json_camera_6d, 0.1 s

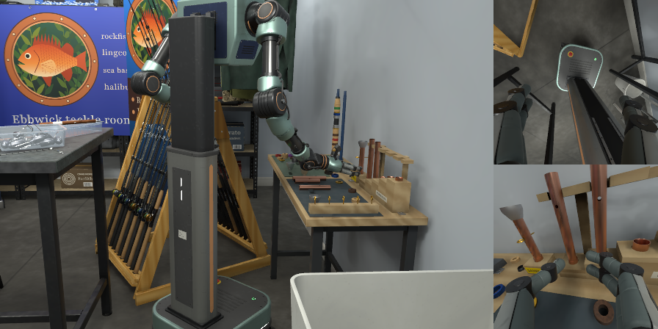R 451 17 1771, 91 16 38, 31 34 -89, 30, tips 0 -25 145, 12 23 146, -12 23 146. L -197 -65 1985, 8 100 2, 85 -6 -53, 126, tips 0 75 145, 12 -74 147, -12 -74 147. Base. Camera 496, 1 -97 -22
{"right": {"position": [0.451, 0.017, 1.771], "rotation": [0.274, -0.927, -0.257, 0.309, 0.338, -0.889], "gripper": 0.030, "thumb": [0.000, -0.025, 0.145], "index": [0.012, 0.023, 0.146], "middle": [-0.012, 0.023, 0.146]}, "left": {"position": [-0.197, -0.065, 1.985], "rotation": [0.523, -0.058, 0.850, 0.849, -0.058, -0.526], "gripper": 0.126, "thumb": [0.000, 0.075, 0.145], "index": [0.012, -0.074, 0.147], "middle": [-0.012, -0.074, 0.147]}, "base": [0.000, 0.000, 0.000]}

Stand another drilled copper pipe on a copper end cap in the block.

{"right": {"position": [0.440, 0.026, 1.787], "rotation": [0.385, -0.890, -0.244, 0.396, 0.398, -0.827], "gripper": 0.031, "thumb": [0.000, -0.025, 0.145], "index": [0.012, 0.022, 0.146], "middle": [-0.012, 0.023, 0.146]}, "left": {"position": [-0.197, -0.065, 1.985], "rotation": [0.523, -0.059, 0.850, 0.849, -0.058, -0.526], "gripper": 0.126, "thumb": [0.000, 0.075, 0.145], "index": [0.012, -0.074, 0.147], "middle": [-0.012, -0.074, 0.147]}, "base": [0.000, 0.000, 0.000]}
